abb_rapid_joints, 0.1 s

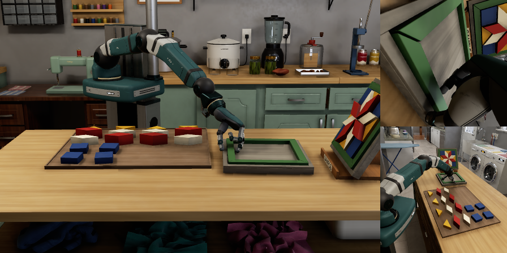R joints -75 69 51 12 -54, 281 776 37, 56 22 -80, -43 90 -6, 22, tips 15 20 124, 15 71 126, 6 43 72. Torso joints 653. Base. Camera 1498 1450 506, -79 -55 -27, -57 82 -1
MoveAbsJ [-75.4,68.7,51.2,12.5,-53.6], vmax, fine, tool0;
g_MoveTo 22.0;
Set_thumb [15.3,20.0,124.2];
Set_index [15.3,71.0,125.6];
Set_middle [6.2,43.0,71.8];
Set_torso [652.6];
Set_base [0.0,0.0,0.0];

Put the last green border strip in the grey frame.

MoveAbsJ [-75.4,67.4,51.7,13.2,-53.6], vmax, fine, tool0;
g_MoveTo 20.8;
Set_thumb [15.6,21.0,124.2];
Set_index [15.3,70.4,125.6];
Set_middle [6.2,43.0,73.8];
